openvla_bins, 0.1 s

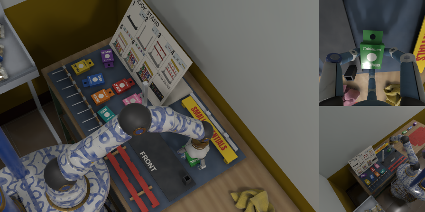R 138 206 1740, -6 47 88, 100 7 3, 57, tips 0 -37 147, 32 19 147, -31 18 146. Base. Camera 1674, 5 -48 -87

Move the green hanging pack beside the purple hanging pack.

121 111 127 126 129 133 76 128 128 128 128 128 128 128 128 128 128 128 128
